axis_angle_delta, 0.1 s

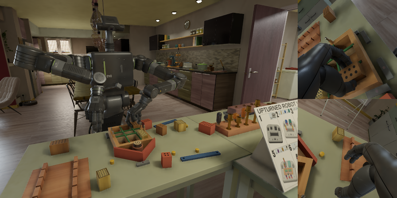R 430 -200 152, 0 -1 -100, 91 -42 0, 66, tips 15 6 125, 24 87 126, 6 87 126, -10 40 66, -21 40 59. L 318 23 67, -1 0 -100, 6 100 -1, 29, tips 15 -24 124, 24 -68 126, 6 -69 125, -10 -43 56, -22 -41 51. Base. Camera 1147 -336 462, -84 47 -26, 49 87 -1

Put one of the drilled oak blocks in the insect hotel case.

right gripper: 6.6; thumb: 0.0 0.0 0.0; index: 0.0 0.0 0.0; middle: 0.0 0.0 0.0; little: -0.1 0.0 0.0
left position: 0.0 0.1 -0.2; gripper: 1.5; thumb: 0.1 -1.3 -0.3; index: -0.2 0.7 -0.2; middle: 0.0 0.4 -0.1; ring: 0.0 0.1 0.0; little: 0.1 0.0 0.0
base: 0.0 0.0 0.0
